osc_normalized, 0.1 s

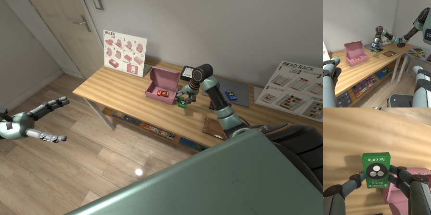R 475 -314 118, 16 16 -97, 54 81 23, 44, tips 0 -31 145, 12 30 147, -12 30 146. L 434 218 325, 3 -98 -21, -100 -3 1, 126, tips 0 84 140, 12 -83 141, -12 -83 141. Base. Head -22 55. Camera 121 -26 671, 53 -21 -82, -37 -93 0

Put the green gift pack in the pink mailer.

[0.095, 0.010, -0.013, -0.122, -0.047, 0.022, 0.55, 0.000, 0.000, 0.000, 0.000, 0.000, 0.000, 0.000, 0.000, 0.000, -0.002, 0.000, 0.001, 0.000, 0.000, 0.000, -1.00, 0.000, 0.000, 0.000, 0.000, 0.000, 0.000, 0.000, 0.000, 0.000, 0.000, 0.000, 0.000, 0.000, 0.000]
